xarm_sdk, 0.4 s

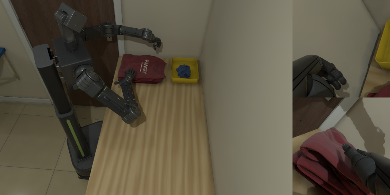R 393 51 42, 19 29 -94, 51 79 34, 25, tips 47 87 62, 22 121 81, 3 129 85, -14 122 82, -33 105 70. L 685 173 173, 8 4 -100, -90 -42 -8, 30, tips 12 -18 104, 18 -60 105, 3 -60 105, -10 -61 102, -23 -62 91. Base. Camera 0 -1111 1265, 27 59 -76, 91 -41 1
right.set_servo_cartesian([393.4, 50.6, 42.4, 159.9, -0.1, 146.8])
right.set_gripper_position(266)
right.move_thumb(46.9, 87.4, 62.4)
right.move_index(22.4, 120.9, 81.2)
right.move_middle(3.2, 129.3, 85.0)
right.move_ring(-14.5, 121.9, 81.6)
right.move_little(-33.5, 104.7, 70.0)
left.set_servo_cartesian([685.1, 173.4, 173.1, -175.2, 0.1, -65.2])
left.set_gripper_position(311)
left.move_thumb(12.4, -18.3, 104.4)
left.move_index(17.5, -60.4, 105.1)
left.move_middle(3.3, -60.4, 105.3)
left.move_ring(-10.5, -60.7, 102.1)
left.move_little(-23.1, -62.4, 91.5)
base.move(0.0, 0.0, 0.0)

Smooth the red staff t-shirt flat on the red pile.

right.set_servo_cartesian([392.7, 50.7, 14.4, 160.0, -0.1, 147.1])
right.set_gripper_position(263)
right.move_thumb(47.0, 87.0, 62.2)
right.move_index(22.9, 120.9, 81.2)
right.move_middle(3.2, 128.7, 85.6)
right.move_ring(-14.9, 121.3, 82.5)
right.move_little(-33.6, 104.7, 70.3)
left.set_servo_cartesian([685.3, 173.2, 173.1, -175.2, 0.1, -65.2])
left.set_gripper_position(308)
left.move_thumb(12.5, -18.0, 104.5)
left.move_index(17.6, -60.7, 105.2)
left.move_middle(3.3, -60.3, 105.4)
left.move_ring(-10.4, -60.2, 101.8)
left.move_little(-23.0, -62.1, 92.2)
